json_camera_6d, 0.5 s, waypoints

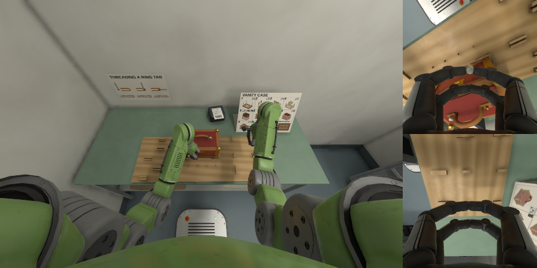R 299 42 798, 0 56 83, -1 -83 56, 0, tips 19 -7 128, 18 4 128, -18 5 127, -18 -6 128. L -63 117 792, 5 49 87, -88 -39 27, 8, tips 18 11 130, 18 -13 130, -18 -6 130, -18 6 130. Base. Head 0 56. Camera 874, 0 -56 -83
{"right": {"position": [0.299, 0.042, 0.798], "rotation": [-1.000, 0.006, -0.001, -0.006, -0.829, 0.559], "gripper": 0.000, "thumb": [0.019, -0.007, 0.128], "index": [0.018, 0.004, 0.128], "middle": [-0.018, 0.005, 0.127], "ring": [-0.018, -0.006, 0.128]}, "left": {"position": [-0.063, 0.117, 0.792], "rotation": [-0.469, 0.780, -0.416, -0.882, -0.388, 0.268], "gripper": 0.008, "thumb": [0.018, 0.011, 0.130], "index": [0.018, -0.013, 0.130], "middle": [-0.018, -0.006, 0.130], "ring": [-0.018, 0.006, 0.130]}, "base": [0.000, 0.000, 0.000], "head": [0.001, 0.978]}

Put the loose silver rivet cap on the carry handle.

{"right": {"position": [0.299, 0.042, 0.799], "rotation": [-1.000, 0.006, -0.002, -0.006, -0.829, 0.559], "gripper": 0.000, "thumb": [0.019, -0.002, 0.125], "index": [0.018, -0.004, 0.122], "middle": [-0.018, -0.003, 0.122], "ring": [-0.018, 0.003, 0.122]}, "left": {"position": [-0.070, 0.062, 0.801], "rotation": [0.421, 0.797, -0.432, -0.907, 0.353, -0.231], "gripper": 0.000, "thumb": [0.018, 0.005, 0.127], "index": [0.018, -0.002, 0.125], "middle": [-0.018, 0.004, 0.125], "ring": [-0.018, -0.005, 0.124]}, "base": [0.000, 0.000, 0.000], "head": [0.003, 0.978]}
